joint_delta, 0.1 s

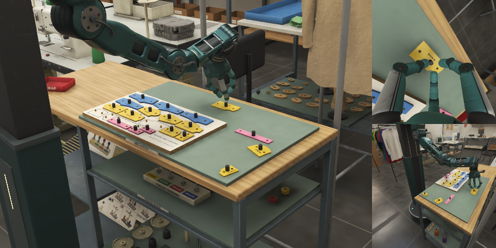R joints -6 50 52 34 -98 71, 669 110 65, 31 -3 -95, 40 -91 16, 25, tips 0 -21 152, 18 10 152, -18 10 152. Torso joints 635. Base. Camera -479 -1097 725, 56 71 -42, 77 -64 -5

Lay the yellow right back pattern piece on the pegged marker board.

R500499481499517489501t500500500i500499500m500500500 B500500500
